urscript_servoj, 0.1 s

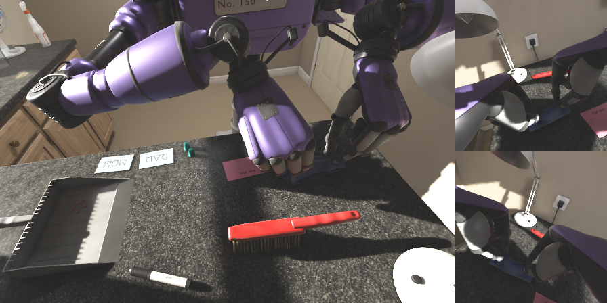R joints 82 30 -71 116 55 -80 82, 703 5 978, -9 33 -94, 99 13 -5, 0, tips 27 68 218, 29 95 219, 12 79 110, -18 76 98, -39 73 89. L joints 87 43 -78 127 54 -81 97, 687 113 977, 0 -35 -94, -99 -12 4, 0, tips 26 -68 217, 28 -96 219, 12 -79 109, -18 -76 98, -39 -73 89. Torso joints 393. Camera 1068 -201 1423, -71 5 -70, 14 99 -7
servoj([1.4254, 0.5258, -1.2401, 2.0322, 0.9638, -1.4004, 1.4226]) # right
rq_move(255) # right
set_thumb([0.027, 0.068, 0.218]) # right
set_index([0.029, 0.095, 0.219]) # right
set_middle([0.012, 0.079, 0.110]) # right
set_ring([-0.018, 0.076, 0.098]) # right
set_little([-0.039, 0.073, 0.089]) # right
servoj([1.5248, 0.7562, -1.3551, 2.2168, 0.9511, -1.4173, 1.6887]) # left
rq_move(255) # left
set_thumb([0.026, -0.068, 0.217]) # left
set_index([0.028, -0.096, 0.219]) # left
set_middle([0.012, -0.079, 0.109]) # left
set_ring([-0.018, -0.076, 0.098]) # left
set_little([-0.039, -0.073, 0.089]) # left
set_torso([0.393])

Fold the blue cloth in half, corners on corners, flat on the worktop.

servoj([1.4217, 0.5279, -1.2410, 2.0376, 0.9501, -1.3986, 1.4308]) # right
set_thumb([0.028, 0.084, 0.213]) # right
set_index([0.031, 0.080, 0.214]) # right
set_ring([-0.018, 0.076, 0.097]) # right
set_little([-0.038, 0.074, 0.089]) # right
servoj([1.5230, 0.7575, -1.3559, 2.2207, 0.9418, -1.4175, 1.6953]) # left
set_thumb([0.027, -0.077, 0.215]) # left
set_index([0.029, -0.088, 0.217]) # left
set_ring([-0.018, -0.076, 0.097]) # left
set_little([-0.038, -0.073, 0.089]) # left
